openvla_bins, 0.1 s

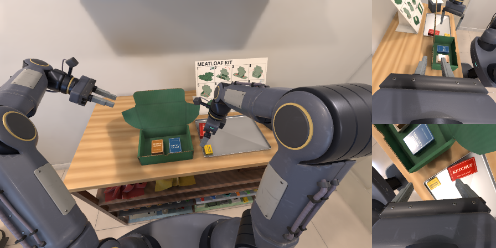R 89 43 651, -21 63 75, 34 -67 66, 110. L -291 -92 580, 82 31 49, 14 72 -69, 35. Base. Head -8 47. Camera 624, 0 -68 -73

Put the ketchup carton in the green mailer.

141 123 135 130 111 115 255 128 128 128 128 128 128 81 128 128 128 128 128
